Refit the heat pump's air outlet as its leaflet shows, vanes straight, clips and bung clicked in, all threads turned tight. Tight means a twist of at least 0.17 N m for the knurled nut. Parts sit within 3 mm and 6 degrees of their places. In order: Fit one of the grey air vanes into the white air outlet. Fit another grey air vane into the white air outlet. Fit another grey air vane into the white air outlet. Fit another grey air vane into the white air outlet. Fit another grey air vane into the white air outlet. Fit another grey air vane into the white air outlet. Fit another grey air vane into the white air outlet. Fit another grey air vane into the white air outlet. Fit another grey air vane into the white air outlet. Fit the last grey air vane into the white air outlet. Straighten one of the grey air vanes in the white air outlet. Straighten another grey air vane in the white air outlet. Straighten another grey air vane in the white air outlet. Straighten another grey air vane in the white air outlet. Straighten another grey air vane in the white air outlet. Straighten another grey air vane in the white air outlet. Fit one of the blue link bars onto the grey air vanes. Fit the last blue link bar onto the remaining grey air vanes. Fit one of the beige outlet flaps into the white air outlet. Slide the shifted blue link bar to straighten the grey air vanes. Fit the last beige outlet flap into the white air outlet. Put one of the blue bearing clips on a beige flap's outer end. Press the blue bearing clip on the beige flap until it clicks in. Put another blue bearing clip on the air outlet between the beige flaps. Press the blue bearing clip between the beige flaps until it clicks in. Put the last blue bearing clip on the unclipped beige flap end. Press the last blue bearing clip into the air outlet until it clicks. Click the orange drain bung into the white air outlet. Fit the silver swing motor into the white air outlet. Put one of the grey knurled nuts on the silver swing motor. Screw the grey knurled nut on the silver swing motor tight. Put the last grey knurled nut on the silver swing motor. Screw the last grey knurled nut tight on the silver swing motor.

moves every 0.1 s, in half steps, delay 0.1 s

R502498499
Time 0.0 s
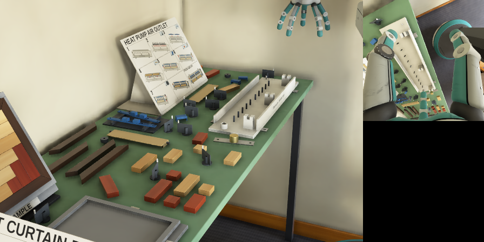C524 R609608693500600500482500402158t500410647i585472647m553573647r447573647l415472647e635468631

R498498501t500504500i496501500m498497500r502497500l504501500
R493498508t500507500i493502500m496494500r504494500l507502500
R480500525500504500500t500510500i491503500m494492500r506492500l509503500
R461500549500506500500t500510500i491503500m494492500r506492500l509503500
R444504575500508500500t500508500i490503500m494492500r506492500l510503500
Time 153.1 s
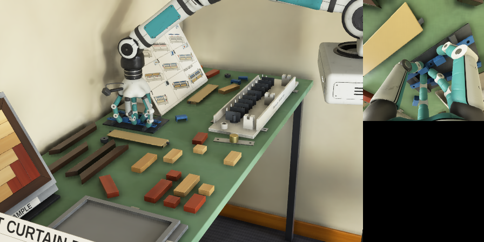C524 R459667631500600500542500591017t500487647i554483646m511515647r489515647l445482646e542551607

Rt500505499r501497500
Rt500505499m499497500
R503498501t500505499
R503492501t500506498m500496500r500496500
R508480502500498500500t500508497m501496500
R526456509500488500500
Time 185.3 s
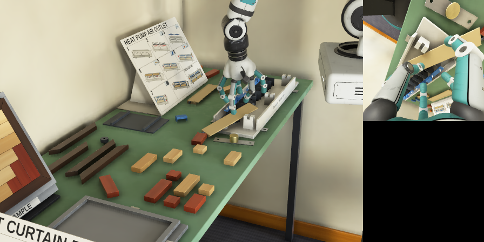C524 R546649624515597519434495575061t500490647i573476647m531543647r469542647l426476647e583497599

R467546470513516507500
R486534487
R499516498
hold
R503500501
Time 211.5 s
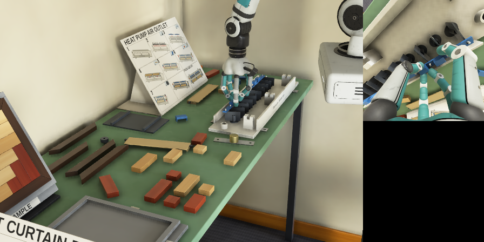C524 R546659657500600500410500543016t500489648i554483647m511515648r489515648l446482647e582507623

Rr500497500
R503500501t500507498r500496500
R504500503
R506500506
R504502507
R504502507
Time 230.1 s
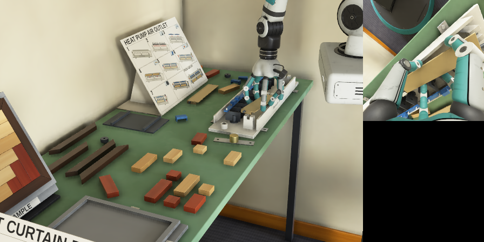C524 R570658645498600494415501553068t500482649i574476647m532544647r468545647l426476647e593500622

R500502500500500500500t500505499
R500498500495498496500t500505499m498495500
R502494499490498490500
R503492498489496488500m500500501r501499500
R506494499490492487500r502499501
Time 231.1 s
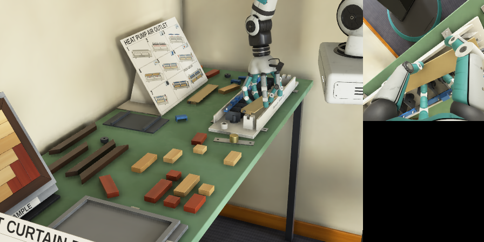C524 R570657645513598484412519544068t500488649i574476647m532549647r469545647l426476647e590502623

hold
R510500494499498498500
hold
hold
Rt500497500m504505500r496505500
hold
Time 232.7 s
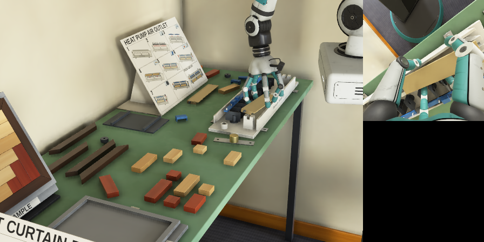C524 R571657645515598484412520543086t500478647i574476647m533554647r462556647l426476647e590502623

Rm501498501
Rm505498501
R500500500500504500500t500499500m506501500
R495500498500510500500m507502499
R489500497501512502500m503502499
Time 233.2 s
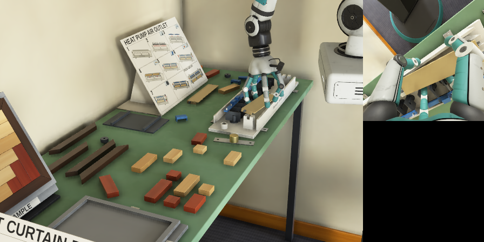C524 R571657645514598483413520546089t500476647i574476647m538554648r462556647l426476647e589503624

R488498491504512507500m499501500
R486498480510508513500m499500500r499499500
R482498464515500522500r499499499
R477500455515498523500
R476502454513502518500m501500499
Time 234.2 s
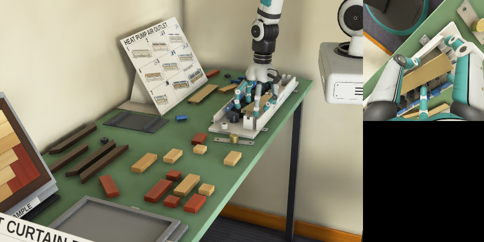C524 R562658632495600496415498553091t500476647i574476647m539555646r460555647l426476647e589498614

hold
hold
R501500502499500498500
R501502502
R502502499499500498500
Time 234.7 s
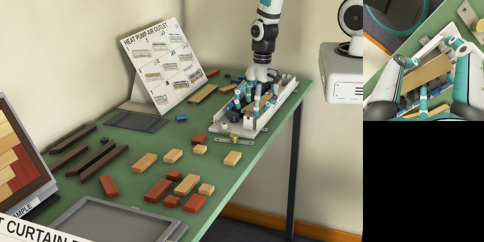C524 R562658633496600496415499553091t500476647i574476647m539555646r460555647l426476647e589498614

R502500499
hold
hold
Rt500504500m496494500r504494500l501500501
hold
Rt500504500m496494500r504494500
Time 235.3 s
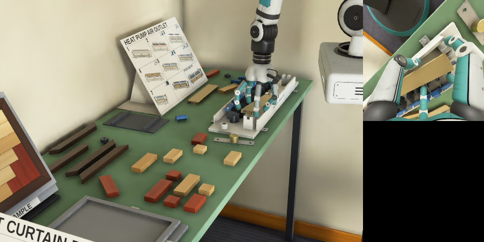C524 R562658632496600495415499553082t500478647i574476647m537551646r463551647l427476647e588499615

Rt500504500m496494500r504495500l499500500
Rt500504500r504495500l499500500
Rt500504500m497495500r504495500
Rt500504500m498496500l499499500
Rt500504500r502497500
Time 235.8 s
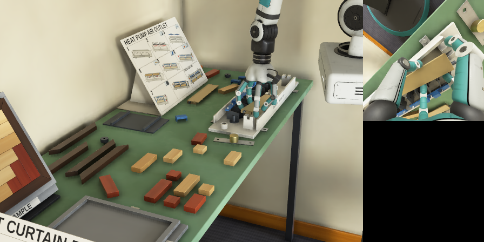C524 R562658632496600495415499553069t500483647i574476647m533545647r467545647l426476647e588499615

Rt500505499m497497500r503495499
Rt500505499m497496500r503494499l499500500
Rt500505499
Rt500505499m497495500l499500500
Rt500505499r502494500l499500500
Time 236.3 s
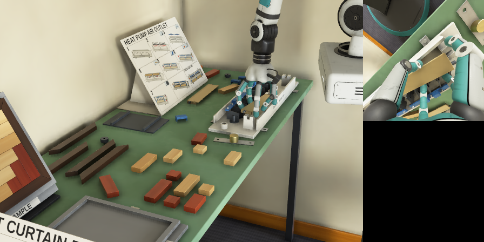C524 R562658632496600495415499553067t500484649i574476647m532544647r468544646l425476647e588499615

R502496499496500497500m498494500
R500492500493498495500
R500492500491498492500
R502492499491498489500
R506494499491494489500
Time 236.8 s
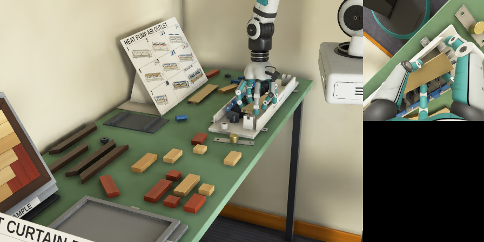C524 R562657632501599490414506551067t500483650i574476647m532543647r468544647l424475647e588499615

R509496500493490488500
R512498498496488489500
R511498496497490490500
R510498497499492494500
R508500498
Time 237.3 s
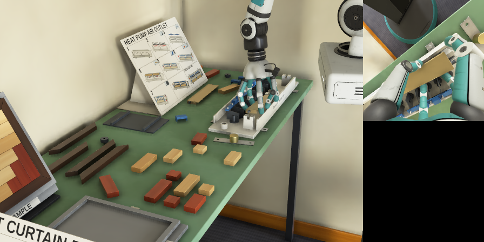C524 R565656631513598486411518543067t500483650i574476647m532543647r468543647l424475647e586500616

R504500500499498498500
hold
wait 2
R501498502
R502498503
R502498503
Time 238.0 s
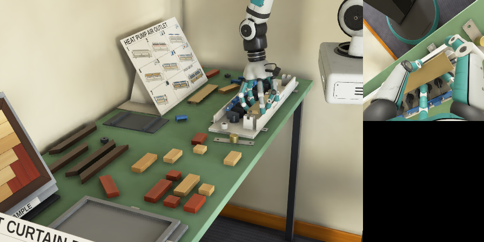C524 R565656632514598485411518542067t500483650i574476647m532543647r468543647l424475647e586501616

hold
hold
hold
R501500502501500497500
R500502500
R500504500503500496500
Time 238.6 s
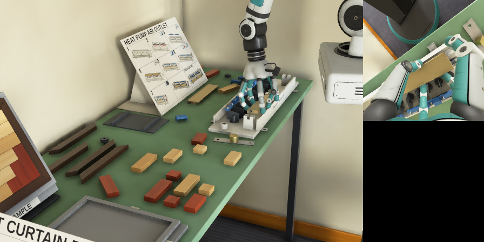C524 R565656632515598486411519542067t500483650i574476647m532543647r468543647l424475647e585501616

R502504499
R501504497503500498500
R501504497505500497500
R502504499505500497500
R502504499
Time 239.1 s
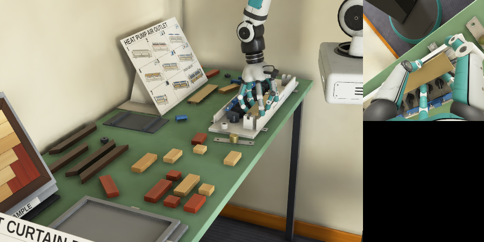C524 R565658632517598488412520542067t500483650i574476647m532543647r468543647l424475647e583502616

R502504499504500500500
R502504499
R502502499502500499500
R500500500502500499500
hold
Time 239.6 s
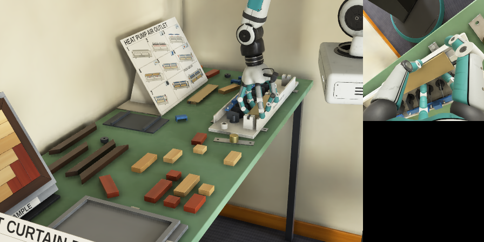C524 R565659632518598491412520543067t500483650i574476647m532543647r468543647l424475647e582503615

hold
hold
Rt500496500m504505500r496505500l501500500
hold
Rm504506500r496505500
Rt500496500m504506500r496506500l501500500
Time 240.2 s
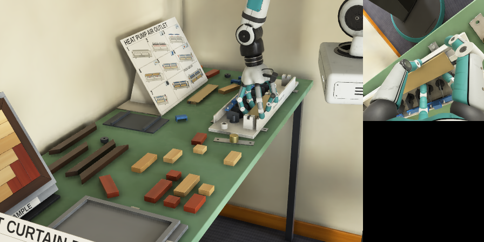C524 R565659632518598492412520543075t500480650i574476647m534547647r465547647l425475647e582503615

Rt500496500m504505500r496506500
Rl501501500
Rt500497499
Rt500497499l501501499
Rt500497499l501500500
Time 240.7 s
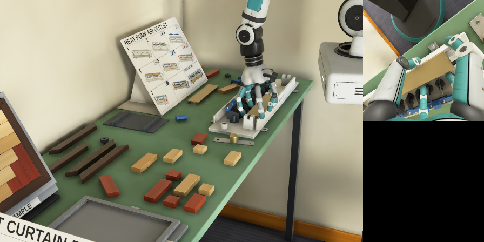C524 R565659632518598492412520543087t500476650i574476647m538552647r461553647l426476647e582503615

Rt500500499l502500500
Rt500502498l502500500
hold
Rl502501500
R503490501l502501500
R501478502
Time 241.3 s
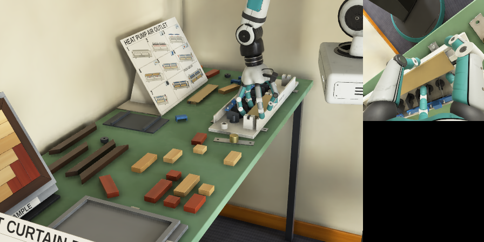C524 R565659632518598492412520543087t500476647i574476647m539552647r461553647l429477647e582503615

R497462511501500502500l502501500
R487452526503500505500
R470462556504500511500
R453480584506500515500l501500500
R444494600507500517500
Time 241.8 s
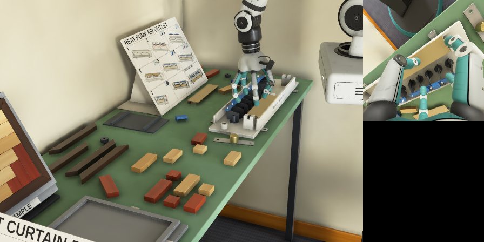C524 R558650643511599495411512544087t500476647i574476647m539552647r461553647l431478647e588499614

R445500598508500518500
R459504574506500515500
R474508544506500510500
R490514519
R497514504
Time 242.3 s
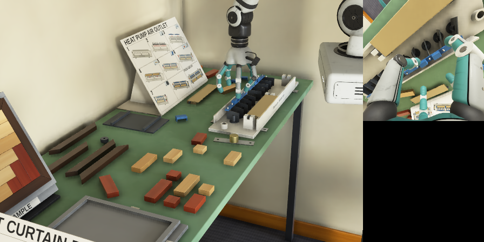C524 R548651660500600499410501544087t500476647i574476647m539552647r461553647l431478647e587503621

R502508499
hold
hold
hold
Rt500502500i494502501m495495500r504495500l506502501
Ri493502501m496495500
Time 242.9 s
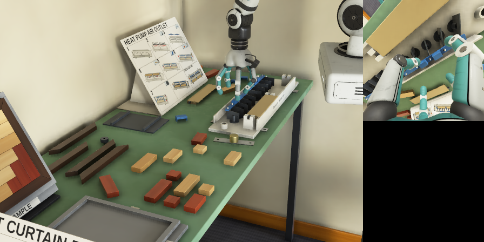C524 R548653660500600500410500544087t500476647i574476647m539552647r461553647l432478647e586504622

Rm497497501r503497501l507502501
Ri493502501m498498501r502498501l506502500
Ri493502501m498498501r502498501
Ri493502501m498497501r502497501l504501500
Ri495502500m498496501r502497501l503501500
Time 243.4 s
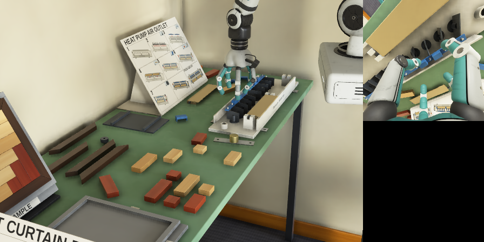C524 R548653660500600500410500544078t500478647i564479648m534547648r465548648l440481648e586504622

Rm497496501r502496501l503501500
Ri498501499m497496500r503496500
Ri498501499m497496500r503496500l502501499
Ri498501499m497496500r503496500
Ri497501499m497496500r503496500l501501499
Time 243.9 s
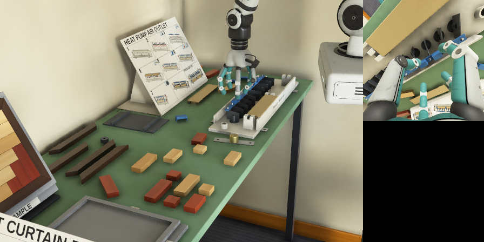C524 R548653660500600500410500544068t500478647i558481647m530541649r469543649l444482647e586504622

Ri497501499m496495499r504495499l501500499
Rm497496500r502496500l501500500
Rm498497500r502497501
Rm498497501r502498501
Rm498497500r502497500
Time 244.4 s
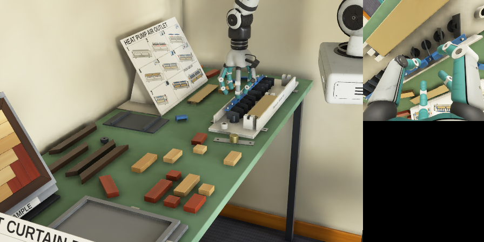C524 R548653660500600500410500544059t500478647i555482646m526536649r473537649l446482647e586504622

Rm497496500r503496500
Rm497496500r503496500
Rm497496500r503496500
Rm497496500r503496500
Rm497496499r503496499
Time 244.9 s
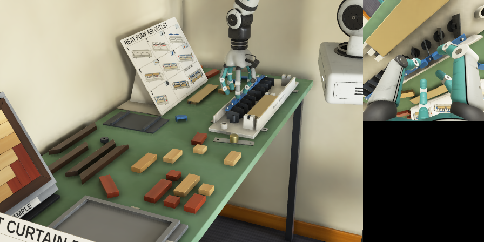C524 R548653660500600500410500544051t500478647i555482646m522531649r477532649l446482647e586504622

Rm497496499r503496499
Rm497496499r503496499
Rm497496499r503496500
Rm497496499
Rm497496499r503496499
